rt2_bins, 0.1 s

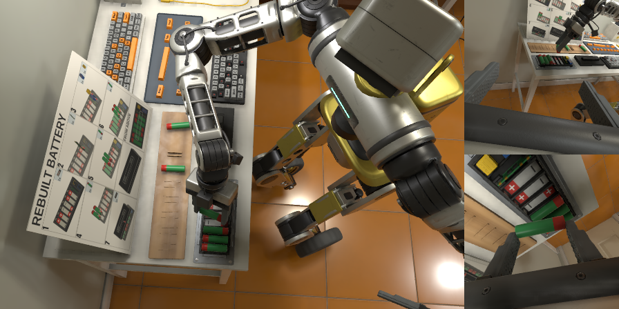R 417 51 92, 16 33 -93, -65 75 15, 64. L 224 407 238, 63 -72 -29, -74 -67 4, 110. Base. Camera 499 264 1059, -18 -32 -93, -92 40 4

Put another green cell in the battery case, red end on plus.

0 127 130 120 124 123 146 125 128 128 128 128 128 128 0 128 128 128
